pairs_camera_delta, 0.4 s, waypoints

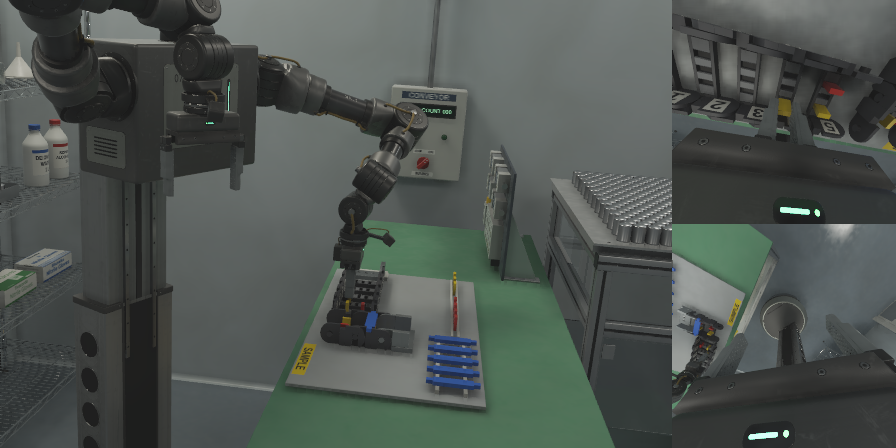R -221 -64 1268, -5 96 26, -81 11 -58, 110. L 34 162 1850, -6 96 26, -12 25 -96, 17. Base. Camera 687, 6 -96 -26

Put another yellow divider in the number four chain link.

L: position x=+0 y=+7 z=+2 grip=-17
